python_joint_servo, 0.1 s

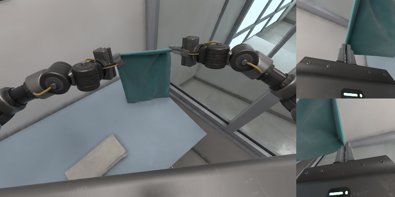R joints 52 47 -52 113 -30 -28 -1, 643 -171 1236, 75 56 -34, 39 4 92, 4. L joints 60 34 -69 121 -22 -64 8, 613 77 1236, 86 -37 -35, -39 -4 -92, 4. Torso joints 940. Base. Head -6 56. Camera 121 -7 1624, 55 -6 -83, -10 -99 0
right.servo_j([0.903, 0.829, -0.911, 1.970, -0.520, -0.482, -0.020])
right.gripper.move(0.004)
left.servo_j([1.043, 0.596, -1.208, 2.113, -0.379, -1.109, 0.133])
left.gripper.move(0.004)
torso.move(0.940)
base.move(0.000, 0.000, 0.000)
head.move(-0.104, 0.979)

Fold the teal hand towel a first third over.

right.servo_j([0.872, 0.882, -0.910, 2.029, -0.548, -0.452, 0.033])
right.gripper.move(0.000)
left.servo_j([1.017, 0.593, -1.209, 2.172, -0.460, -1.139, 0.238])
left.gripper.move(0.003)
